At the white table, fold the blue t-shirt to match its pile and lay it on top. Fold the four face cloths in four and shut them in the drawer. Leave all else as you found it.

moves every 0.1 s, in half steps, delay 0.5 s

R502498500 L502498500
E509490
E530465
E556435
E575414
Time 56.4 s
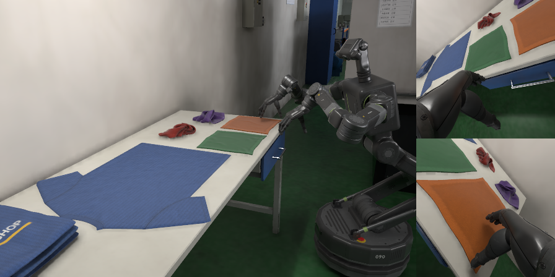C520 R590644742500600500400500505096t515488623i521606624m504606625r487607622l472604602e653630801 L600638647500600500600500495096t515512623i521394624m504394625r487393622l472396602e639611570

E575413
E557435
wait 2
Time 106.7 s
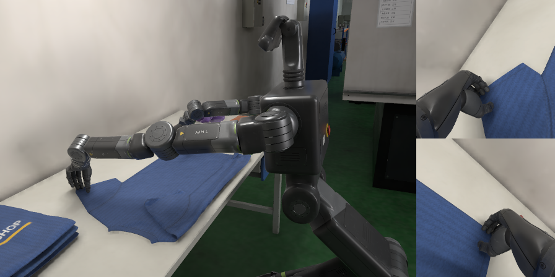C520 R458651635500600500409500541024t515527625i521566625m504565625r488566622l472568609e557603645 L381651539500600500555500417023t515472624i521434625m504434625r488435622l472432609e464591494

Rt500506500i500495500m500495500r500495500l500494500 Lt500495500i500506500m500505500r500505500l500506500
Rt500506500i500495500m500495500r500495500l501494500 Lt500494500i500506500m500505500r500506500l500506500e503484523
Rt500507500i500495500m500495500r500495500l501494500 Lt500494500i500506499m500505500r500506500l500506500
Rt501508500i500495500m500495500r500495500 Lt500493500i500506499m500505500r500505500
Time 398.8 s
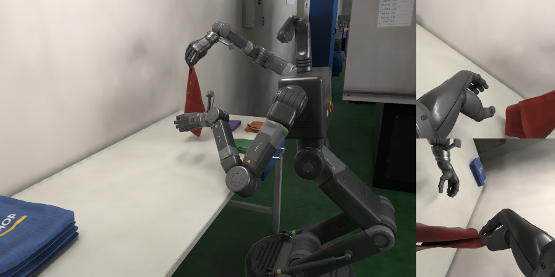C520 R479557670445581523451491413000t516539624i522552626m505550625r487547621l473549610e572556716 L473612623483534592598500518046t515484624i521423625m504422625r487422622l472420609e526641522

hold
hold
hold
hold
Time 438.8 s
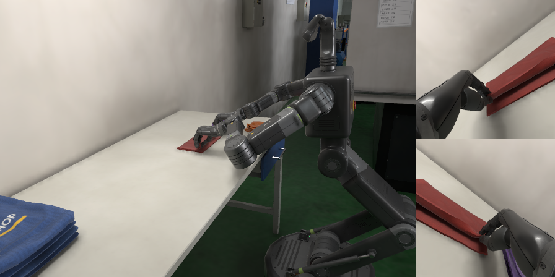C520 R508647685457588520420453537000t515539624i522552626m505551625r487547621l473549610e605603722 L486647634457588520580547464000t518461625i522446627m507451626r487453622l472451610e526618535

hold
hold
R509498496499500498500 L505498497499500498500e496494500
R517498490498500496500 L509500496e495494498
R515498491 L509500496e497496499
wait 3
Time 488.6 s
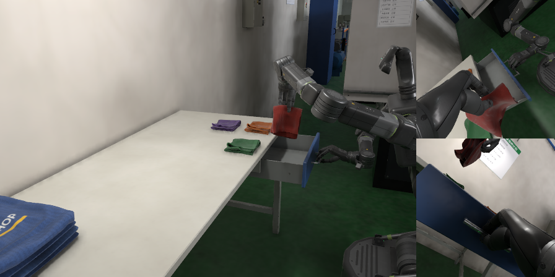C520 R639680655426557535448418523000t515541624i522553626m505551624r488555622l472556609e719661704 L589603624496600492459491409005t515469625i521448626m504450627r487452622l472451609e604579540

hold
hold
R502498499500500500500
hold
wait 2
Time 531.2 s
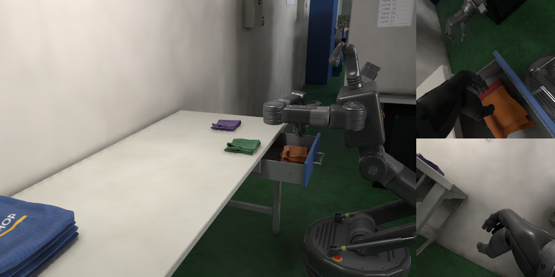C520 R654670782435571527436429529034t515522624i521572626m504572625r488571622l473574609e739587761 L624660696488596474460471413037t515479624i521427625m504428626r488427622l473425609e572608626

L493514475
L488506468e490494478
L484502465501500502500e488492473
L487500466
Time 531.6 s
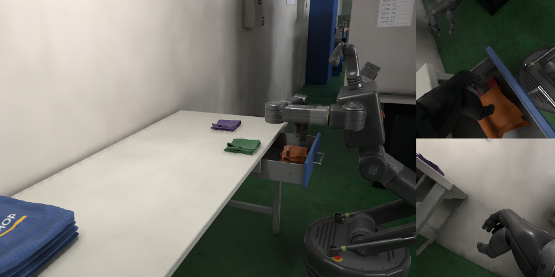C520 R654670782435571527436429529034t515522624i521572626m504572625r488571622l473574609e739587761 L626668695484592463462460417037t515479624i521427625m504428626r488427622l473425609e575610632

L486502464
L484500465
L486494469
L487486471502500499500
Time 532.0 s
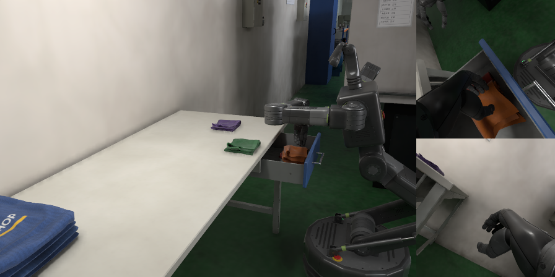C520 R654670782435571527436429529034t515522624i521572626m504572625r488571622l473574609e739586761 L624671690483591462462458417037t515479624i521427625m504428626r488427622l473425609e573609627

L487474480505500498500
L488468483505500498500
L491464489505500498500
L491462491505500498500
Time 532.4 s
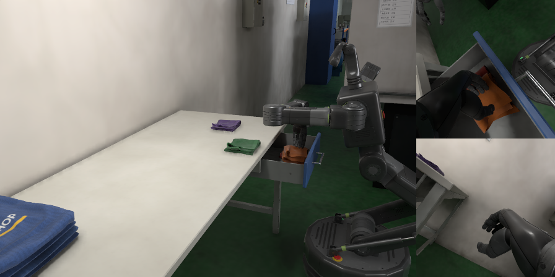C520 R654670782435571527436429529034t515522624i521572626m504572625r488571622l473574609e739587761 L621672684483591462462458417037t515479624i521427625m504428626r488427622l473425609e571610621

L493462494507500497500
L493462494507500497500
L492462497505500498500
L492462497505500498500
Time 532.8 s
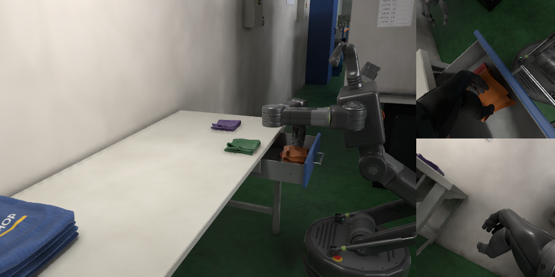C520 R654670782435571527436429529034t515522624i521572626m504572625r488571622l473574609e739587761 L619668680484592464462461416037t515479624i521427625m504428626r488427622l473425609e569608616

L496470500505500498500
L497478499e499486494
L499488498
hold
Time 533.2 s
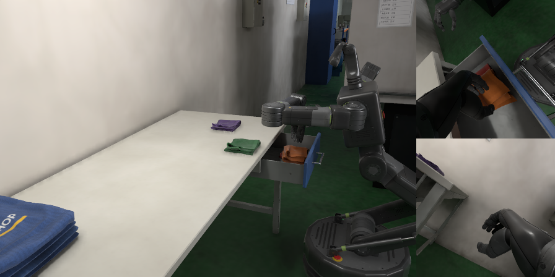C520 R654670782435571527436429529034t515522624i521572626m504572625r488571622l473574609e739587761 L617661679486594469461466415037t515479624i521427625m504428626r488427622l473425609e568606611

L501498497
hold
L502498499
L506498504
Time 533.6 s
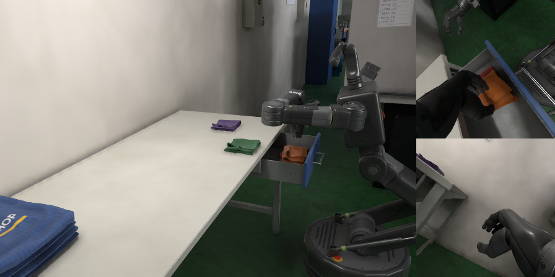C520 R654670782435571527436429529034t515522624i521572626m504572625r488571622l473574609e739587762 L616654680487595472460469413037t515479624i521427625m504428626r488427622l473425609e568602608

L509500511
L513502520
L518506525
L521508528
L521510528502500499500
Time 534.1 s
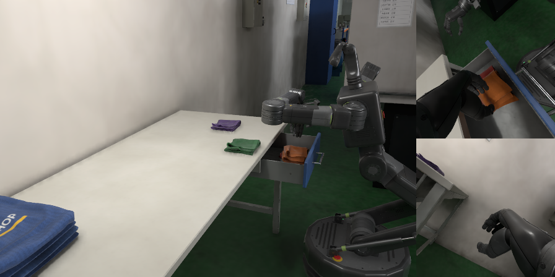C520 R654670782435571527436429529034t515522624i521572626m504572625r488571622l473574609e739587762 L616654680487595472461469414037t515479624i521427625m504428626r488427622l473425609e568602609

L520512526
L520514524
L518516525
L517520523
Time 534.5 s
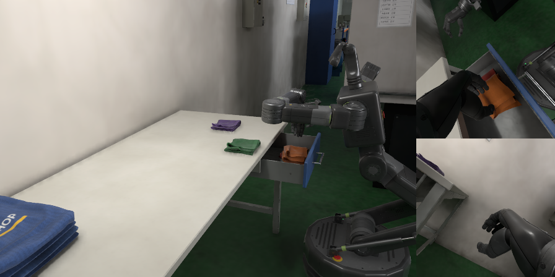C520 R654670782435571527436429529034t515522624i521572626m504572625r488571622l473574609e739587762 L620655685487595471461469414037t515479624i521427625m504428626r488427622l473425609e569603615

L515524519
L514528518
L510530513
L508532507e507512515
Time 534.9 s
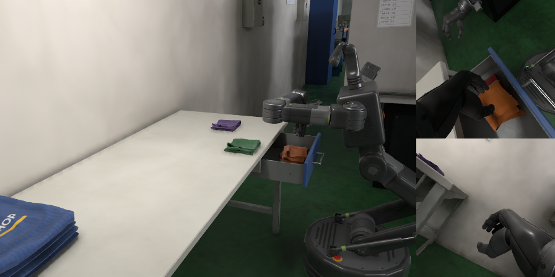C520 R654670782435571527436429529034t515522624i521572626m504572625r488571622l473574609e739587761 L623659691488595472460469413037t515479624i521427625m504428626r488427622l473425609e571605622

L507534506
L506534504
L504530498
L499526492
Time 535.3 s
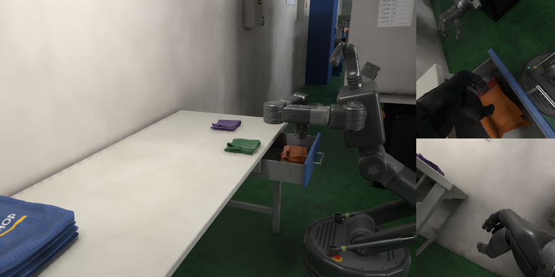C520 R654670782435571527436429529034t515522624i521572626m504572625r488571622l473574609e739587761 L626664695488595472460469414037t515479624i521427625m504428626r488427622l473425609e572608626

L493516479498500501500
L489508470
L484502465498500501500
L484502463498500501500
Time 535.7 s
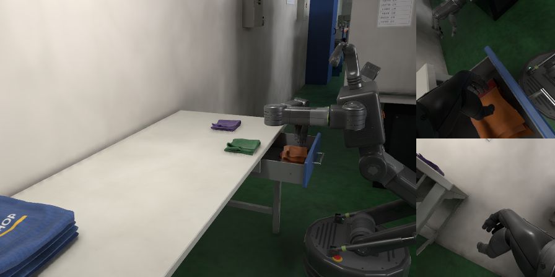C520 R654670782435571527436429529034t515522624i521572626m504572625r488571622l473574609e739587761 L627671696488595472460469413037t515479624i521427625m504428626r488427622l473425609e574611628

L484500463
L486500464499500503500
L487500471
L491500480498500501500
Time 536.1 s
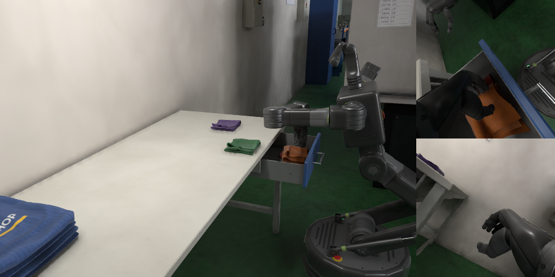C520 R654670782435571527436429529034t515522624i521572626m504572625r488571622l473574609e739587761 L625674692487595471460468414037t515479624i521427625m504428626r488427622l473425609e573613625

L497498488
hold
hold
hold
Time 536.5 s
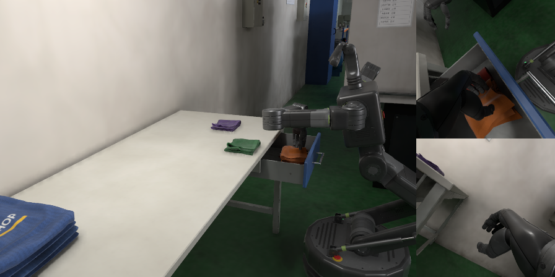C520 R654670782435571527436429529034t515522624i521572626m504572625r488571622l473574609e739587761 L622675685486594470461467414037t515479624i521427625m504428626r488427622l473425609e570613618

L497498493498500501500
L493498484496500502500
L488498473
L487496466497500503500e493486475
L484492463e493484470
L484486465e492486467
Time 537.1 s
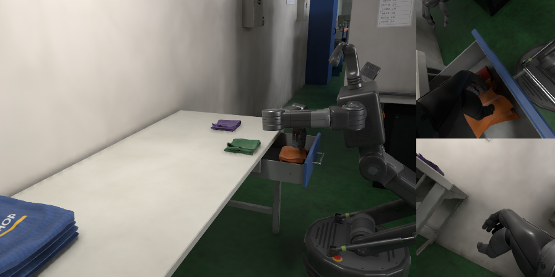C520 R654670782435571527436429529034t515522624i521572626m504572625r488571622l473574609e739587762 L621675683486594469461467414037t515479624i521427625m504428626r488427622l473425609e569613616

L483480468e493488464
L483474472e494484468
L485470476502500499500e495482469
L486470478
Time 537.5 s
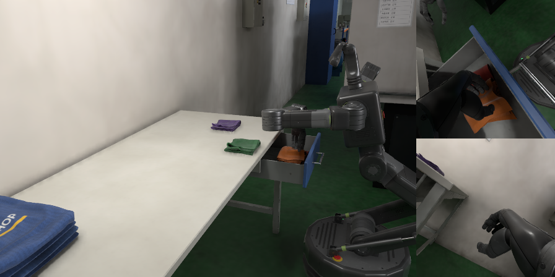C520 R654670782435571527436429529034t515522624i521572626m504572625r488571622l473574609e739587762 L619675679485593468461464415037t515479624i521427625m504428626r488427622l473425609e568612612

L485466481502500499500
L486464482502500499500
L489462485504500498500
L489462485505500498500
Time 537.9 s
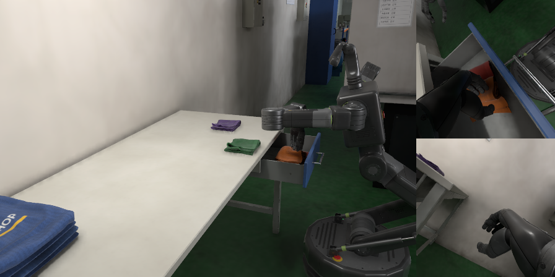C520 R654670782435571527436429529034t515522624i521572626m504572625r488571622l473574609e739587762 L615671672485593467461464415037t515479624i521427625m504428626r488427622l473425609e567608603

L490462487505500498500
L489462490505500498500
L490460493505500498500
L490460493505500498500
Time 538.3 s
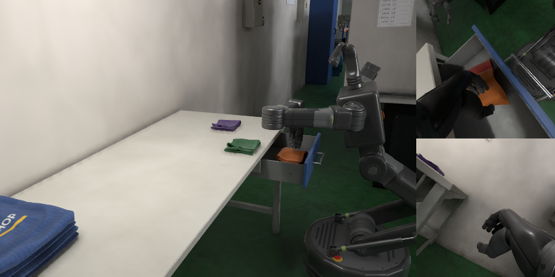C520 R654670782435571527436429529034t515522624i521572626m504572625r488571622l473574609e739587761 L612665669485594469461465415037t515479624i521427625m504428626r488427622l473425609e566605598

L491460495505500498500
L494462496505500498500
L495468498505500498500e503484488
L497476497
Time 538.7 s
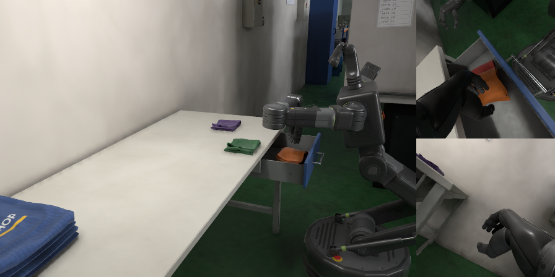C520 R654670782435571527436429529034t515522624i521572626m504572625r488571622l473574609e739587761 L610657667487595472461469413037t515479624i521427625m504428626r488427622l473425609e566603592

L499486498
hold
L499498498
hold
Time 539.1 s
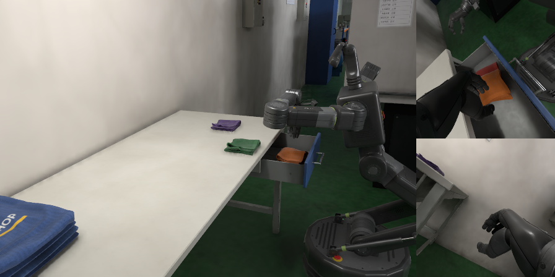C520 R654670782435571527436429529034t515522624i521572626m504572625r488571622l473574609e739587761 L608650666489596476460474412037t515479624i521427625m504428626r488427622l473425609e567600588

L498496496t500503500i500497500m500497500r500497500l500496500
L491488491t500504500i500496500m500496500r500496500
L480476485502500499500
L466462478
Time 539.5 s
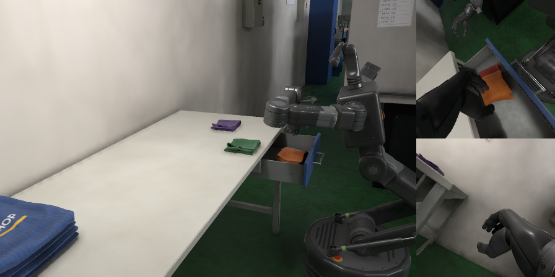C520 R654670782435571527436429529034t515522624i521572626m504572625r488571622l473574609e739587761 L608646666489597478460475412037t515479624i521427625m504428626r488427622l473425609e567598587

L455454472503500497500
L445454470
L438460469502500499500
L432468471
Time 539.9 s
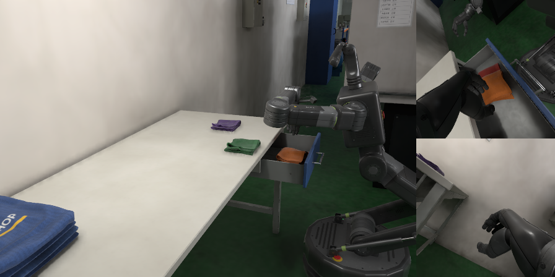C520 R654670782435571527436429529034t515522624i521572626m504572625r488571622l473574609e739587761 L607646666489597477460475412041t515481624i521425625m504425626r488425622l473422609e567598586

L429478475502500499500
L427486478e507502473
L425490479
L424490482500498500500
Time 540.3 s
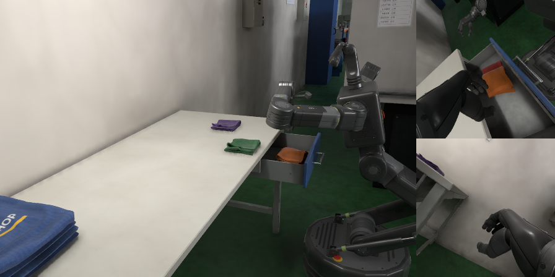C520 R654670782435571527436429529034t515522624i521572626m504572625r488571622l473574609e739587761 L598638661491597479459477411044t515483624i521423625m504424626r488423622l473421609e569597577

L425492485502498499500
L424494486
L424496486
L424498488501498502500
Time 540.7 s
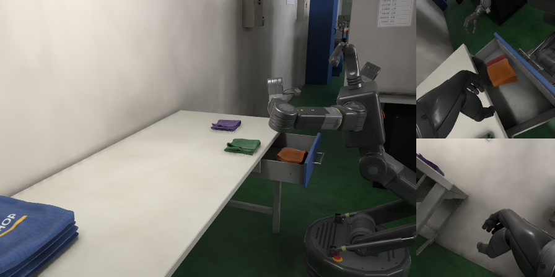C520 R654670782435571527436429529034t515522624i521572626m504572625r488571622l473574609e739587761 L584633656492598480459479411044t515483624i521423625m504424626r488423622l473421609e570598570

L424504488e498498510
L424514488
L432520489500498500500
L443522490
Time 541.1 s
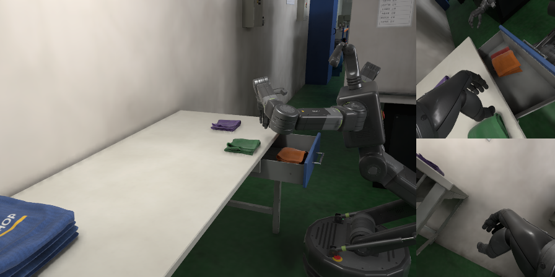C520 R654670782435571527436429529034t515522624i521572626m504572625r488571622l473574609e739587761 L568632653493598481460480411044t515483624i521423625m504424626r488423622l473421609e571599569

L457514493499498503500
L479506496
hold
hold
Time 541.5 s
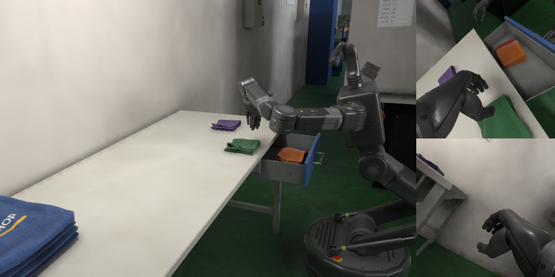C520 R654670782435571527436429529034t515522624i521572626m504572625r488571622l473574609e739587762 L552633651492598481461480410044t515483624i521423625m504424626r488423622l473421609e570600570

L501498497
L500500496
L500506496502498499500
L502514495
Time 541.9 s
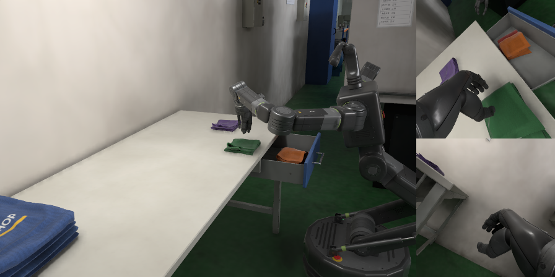C520 R654670782435571527436429529034t515522624i521572626m504572625r488571622l473574609e739587762 L543636650492598481462479410044t515483624i521423625m504424626r488423622l473421609e569601573

L502524495500496500500
L502532495
L503536497
L501534497
L501528497
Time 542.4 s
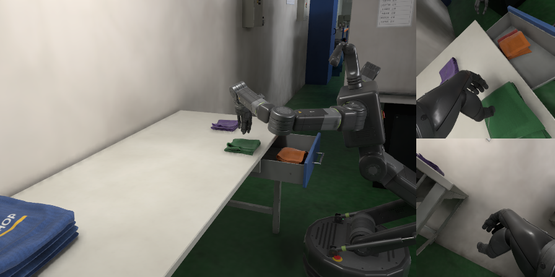C520 R654670782435571527436429529034t515522624i521572626m504572625r488571622l473574609e739587762 L543637650492598481462479410044t515483624i521423625m504424626r488423622l473421609e570602572

L501520497
L501510497
hold
hold
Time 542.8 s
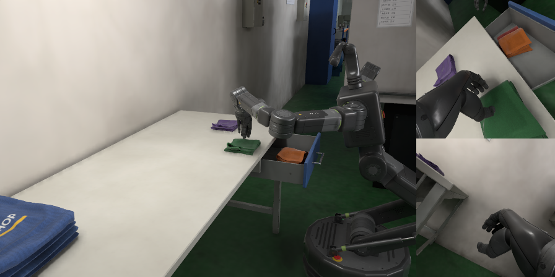C520 R654670782435571527436429529034t515522624i521572626m504572625r488571622l473574609e739587762 L543644649493598480464479409044t515483624i521423625m504424626r488423622l473421609e570606571

hold
L501500497
L501504497
L500508496
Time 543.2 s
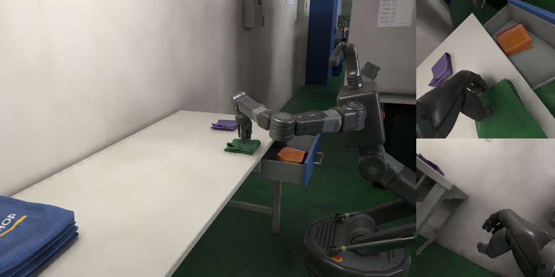C520 R654670782435571527436429529034t515522624i521572626m504572625r488571622l473574609e739587762 L543648649493598480464479409044t515483624i521423625m504424626r488423622l473421609e570607570

L500506496
L500504496
L501504497
hold
L501502497
L501504497
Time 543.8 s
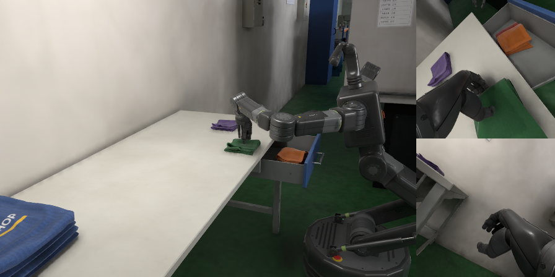C520 R654670782435571527436429529034t515522624i521572626m504572625r488571622l473574609e739587762 L543649649493598481464479409044t515483624i521423625m504424626r488423622l473421609e570608570

hold
Lm500499500
Li501500501
hold
Lt500500501i501499501
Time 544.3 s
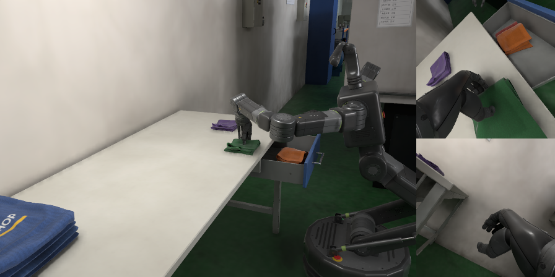C520 R654670782435571527436429529034t515522624i521572626m504572625r488571622l473574609e739587762 L543650649493598481464479409044t515483624i521424625m504424625r488423622l473421609e570608570

L500504496500500500500
L499504494t500495500i500505500m500505500r500505500l500505500
L499504492496500502500t500494500i500506500
L499504492495500502500t500494500i500506500m500505500r500505500l500505500
L499502492495500502500t500495500i500506500m500505500r500505500l500505500
L499502492496500502500t500494500i500506500m500505500r500505500l500505500
L499502492496500502500t500494500i500506500m500505500r500505500l500505500
L499500492495500502500t500494500i500506500m500505500r500505500l500505500
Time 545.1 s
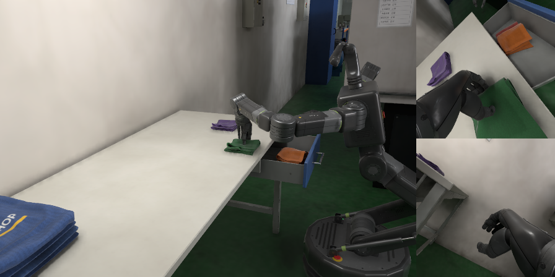C520 R654670782435571527436429529034t515522624i521572626m504572625r488571622l473574609e739587762 L543650649493598481464480409040t515481625i521426626m504426625r488426622l473424609e570608570

L499500492495500502500t500493500i500506500m500505500r500505500l500505500
L499502492496500502500t500493500i500507500m500505500r500505500l500505500
L498502490496500502500t500492499i500508499m500505500r500505500l500505500
L498500490496500502500t500491499i500509499m500506500r500505500l500505500
